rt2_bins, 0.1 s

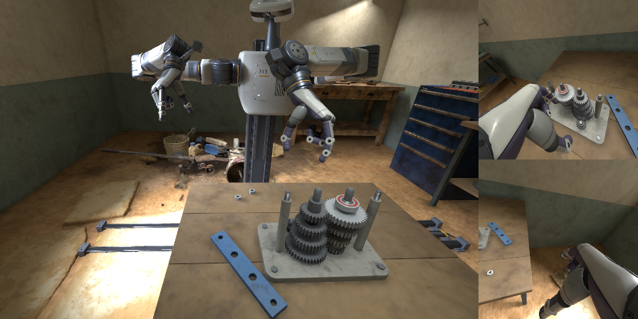R 461 -357 224, 20 28 -94, 82 -57 0, 72, tips 15 -12 123, 15 106 124, 7 44 75, -10 40 66, -22 39 60. L 697 -32 203, 25 -22 -94, -67 -74 0, 46, tips 15 -6 122, 15 -90 124, 6 -44 74, -10 -40 66, -22 -39 60. Base. Camera 1124 -206 386, -90 6 -43, 5 100 3

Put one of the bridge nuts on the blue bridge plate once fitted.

0 128 128 128 128 128 128 64 128 128 128 128 128 128 128 128 128 128 128 128 128 128 128 120 124 119 128 128 114 174 128 125 124 128 130 125 128 128 128 128 128 128 128 128 128 128 128 128
